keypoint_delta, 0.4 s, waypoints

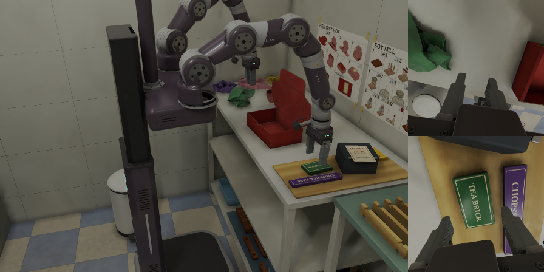R 392 698 1136, 0 100 0, 30 0 -95, 74. L 213 599 1690, 8 100 2, 32 0 -95, 32. Base. Camera 768, -2 47 88, 100 3 0

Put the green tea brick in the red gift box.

R506549504502500501502499501 L499500500 B500500500
